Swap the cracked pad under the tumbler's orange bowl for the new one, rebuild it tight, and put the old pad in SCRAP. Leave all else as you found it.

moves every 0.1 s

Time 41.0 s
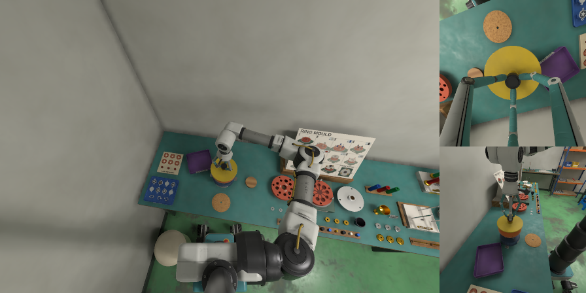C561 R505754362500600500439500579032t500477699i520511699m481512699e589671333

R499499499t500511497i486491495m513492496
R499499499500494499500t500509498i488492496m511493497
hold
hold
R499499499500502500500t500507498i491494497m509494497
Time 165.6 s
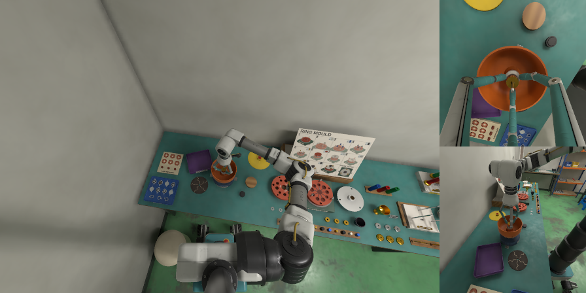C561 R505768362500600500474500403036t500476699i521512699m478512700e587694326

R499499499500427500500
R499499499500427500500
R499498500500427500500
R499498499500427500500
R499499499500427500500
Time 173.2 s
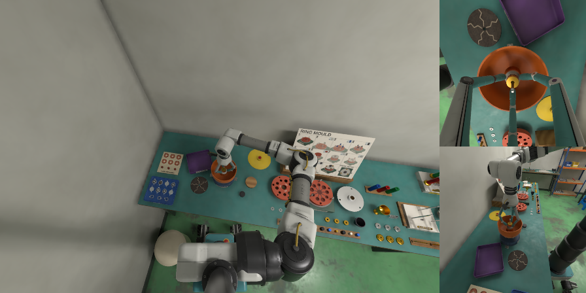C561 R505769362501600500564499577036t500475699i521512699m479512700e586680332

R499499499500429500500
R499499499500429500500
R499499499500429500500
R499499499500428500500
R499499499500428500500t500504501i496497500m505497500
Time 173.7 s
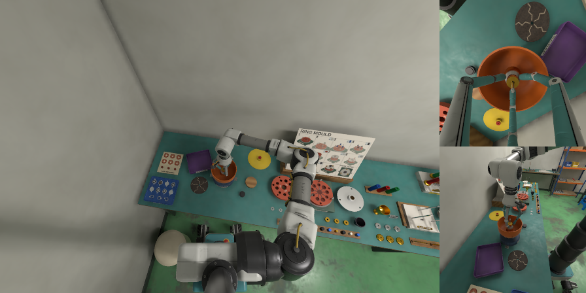C561 R505769362500600501469499595036t500475699i521512699m479512700e586676333

R499499499500428500500
R499499498500441500500t500504500m505497500
Rt500506500i496498500m505497500
R499499499500497500500t500506500i499500500m501500500
R499499499500530500500t500505498i494496498m508497497
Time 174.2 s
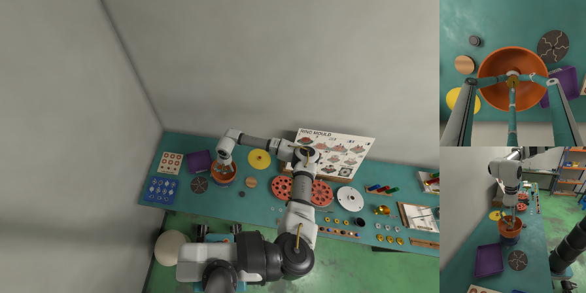C561 R505769362500600501423499564027t500481701i518511700m482510700e586673334

R499499499500554500500t500509496i487491495m515493494
R499499499500567500500t500511495i484490494m517490493
R499499499500572500500t500509497i486494495m512491495
R499499499500573500500i486496496m511491496
R499498499500574500500t500508498
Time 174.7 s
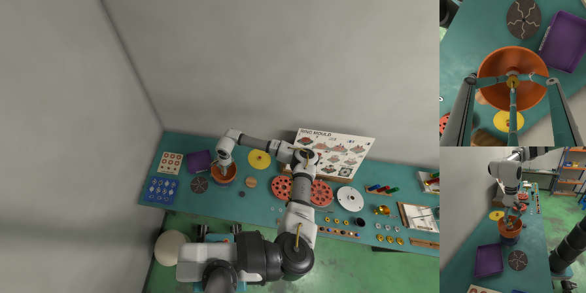C561 R505769362500600500507500600025t500482699i517509699m485510699e587677333

R499499499500574500500
R499499499500574500500
R499499499500573500500
R499499499500573500500
R499499499500573500500
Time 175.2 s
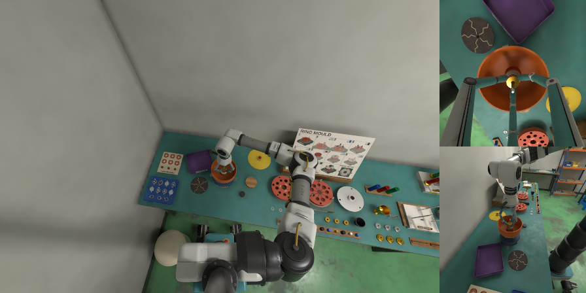C561 R505769362500600500590500545025t500481699i517509699m484510699e587681331

R499498499500573500500i486496496m511491496
R499499499500574500500
R499499499500574500500e501509496
R500499499500574500500
R499499499500573500500
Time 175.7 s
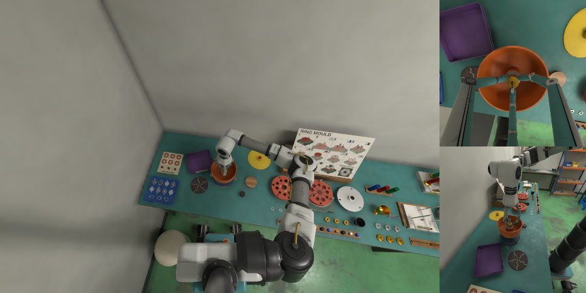C561 R505769362500600500584500445025t500481699i516509699m484509699e587686329

R499499499500573500500
R499499499500573500500
R499498499500573500500
R499499499500574500500
R499499499500574500500
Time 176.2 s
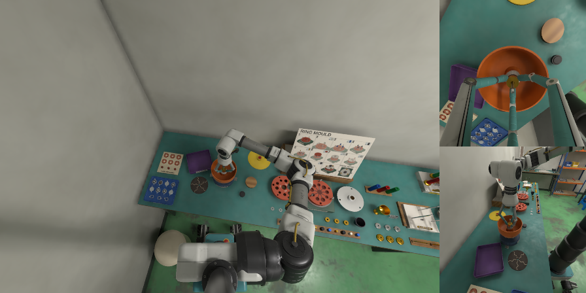C561 R505769362499600500495500400025t500481699i516509699m484509700e587691327

R499499499500574500500
R499499499500573500500
R499499499500573500500i486497496m511489495
R499499499500573500500t500509497i483498494m512487494
R499499499499561500500t500511497i481498494m513485494
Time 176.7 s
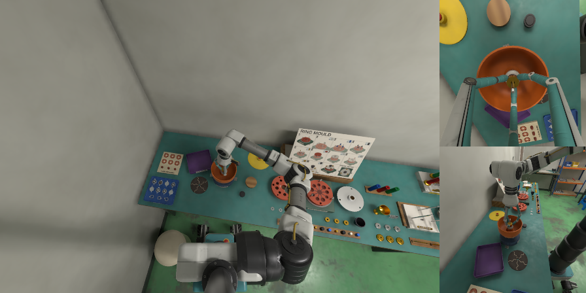C561 R505769362499600501412500453024t500482699i517507699m486512699e586698324

R499499499500540500500t500512496i478498493m513483493
Rm513482493
Ri478500493m512480493
Ri479502494m511479493
R499498500
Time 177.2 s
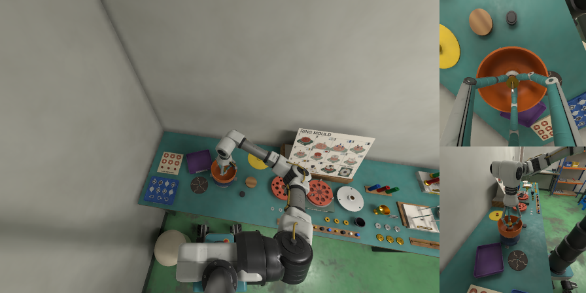C561 R505769362499600501403499476024t500482699i516506698m486513699e586700323

R499498500500503500500t500514496i477502493m512476492
R499498500500516500500t500515495i475502492m513475491
R499498500500528500500m513474491
R499498500500527500500
hold
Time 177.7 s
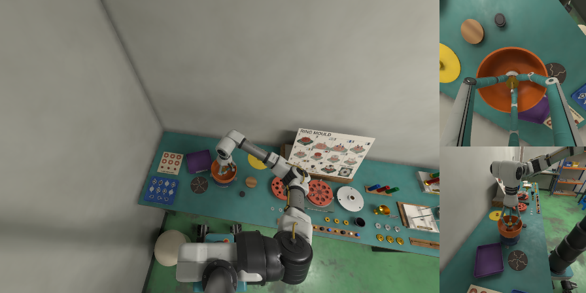C561 R505769362499600500400499500023t500481699i512511698m486513699e585702322

hold
Ri484492494
Ri496486497
Rt500517495i505485500
Rt500509498i501495500m507490497
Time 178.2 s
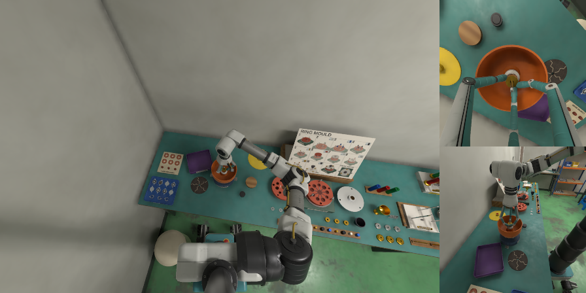C561 R505769362499600501400499504022t500479699i501515695m489511699e585702322

R502499498t500501500i498501499m500501500
Rt500500499i499501499m499501500
Rt500499500i500501500m497500500
Rt500497500i502500500m497499500
Rt500497500i503500500m497499500
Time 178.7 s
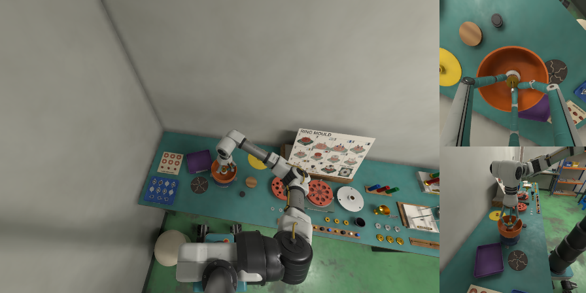C561 R505769362499600501400499504029t500477699i501520695m485514699e586702322

Rt500494500i514502502m491501500
Rt500496501i521499504m490501500
Ri522499504m493500500
Ri512494502
Ri503495501
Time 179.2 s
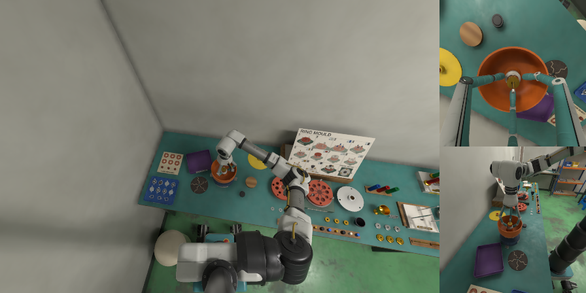C561 R505769362499600501400499504045t500472700i524518699m476514699e585702322

hold
hold
hold
Rt500504500i498498500m502499500
Rt500506500i496497500m504497500
Rt500506500i496497500
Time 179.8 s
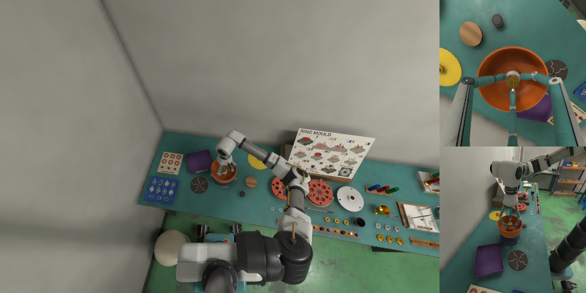C561 R505769362499600501400499504035t500477700i521512700m478512699e585702322

Rt500506499i496497500m504498500
Rt500506500i496498500m504498500
Rt500506500i496498500m504498500
Rt500499500i495498500m504498500
Rt500502499i499499500m501500500
Rt500508497i493496497m507496497
Rt500514496i487492495m513492495
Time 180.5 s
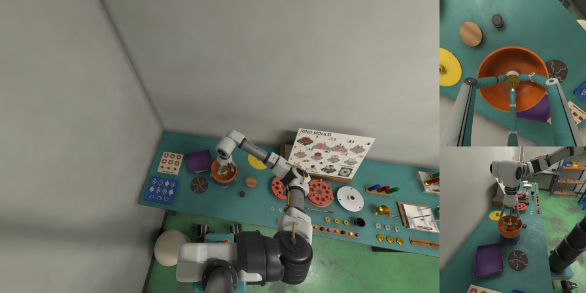C561 R505769362499600501400499504025t500482699i517509699m483510699e585702322

Rt500517495i482490493m517490494
hold
Rt500515495m516490494
Ri483489493
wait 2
R498498499500513500500
R498498499500525500500
R498499499500533500500
R498499499500533500500i481492493m514488494
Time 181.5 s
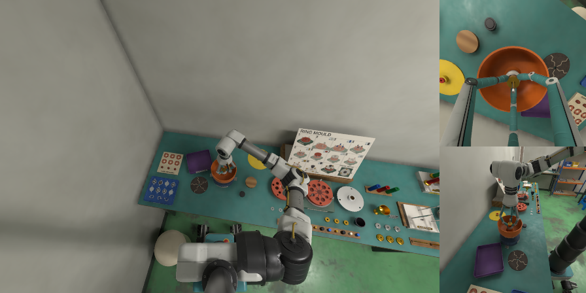C561 R505769362500600501403499524024t500483699i518507699m486512699e584704321

R498498499500526500500e495513493
R498498498500517500500i478497493m510484494e493517491
R498498498500509500500
Ri479500494m510481494
Ri479501494m510479494
